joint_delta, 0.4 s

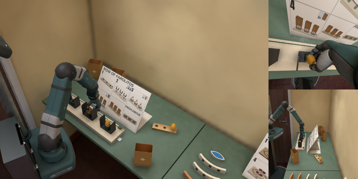R joints -40 35 114 31 53, 366 308 89, -58 13 -80, 78 -17 -60, 27, tips 5 28 122, 25 70 125, 5 69 125. Torso joints 688. Base. Camera 43 -846 1451, 35 62 -70, 88 -48 2

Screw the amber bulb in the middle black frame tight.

R499503494507502507t500495500i500505500m500504500 B500500500
